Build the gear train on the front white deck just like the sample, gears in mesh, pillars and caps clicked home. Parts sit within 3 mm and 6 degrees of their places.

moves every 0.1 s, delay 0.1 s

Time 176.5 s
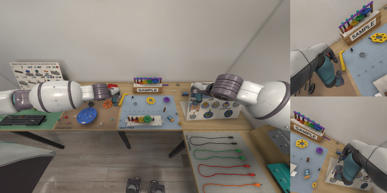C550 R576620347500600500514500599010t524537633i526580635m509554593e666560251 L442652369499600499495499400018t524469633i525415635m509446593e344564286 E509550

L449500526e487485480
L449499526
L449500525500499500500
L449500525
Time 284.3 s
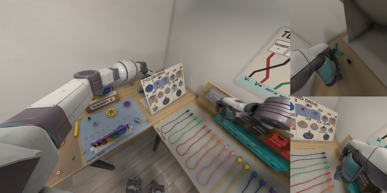C550 R607624322500600501514500599011t524536633i526580635m509554593e672543205 L519666441500600501415501448001t524457633i527426635m509445584e428580343 E509550

L500485500i500502500m500500501
L501494501
hold
Lt500498499
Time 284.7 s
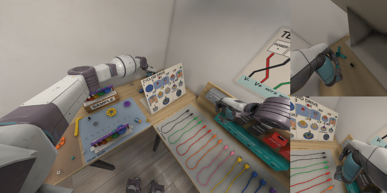C550 R607624322500600500514500599011t524536633i526580635m509554593e672543205 L518660441500600500415500448001t524457633i527427635m509445585e427579344 E509550

L500499500t500498500
L500497500
L499495499e497493502
L496489497500499500500
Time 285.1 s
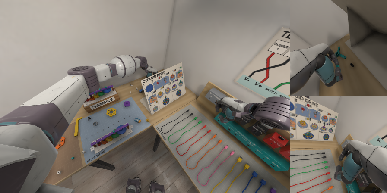C550 R607624322500600500514500599011t524536633i526580635m509554593e672543205 L519659441500600500415500448001t524457633i527427635m509445585e427577344 E509550

L491483494500497500500
L482480488500495500500
L473481481500493500500
L462485474500491500500t500497499i500503499m500500499
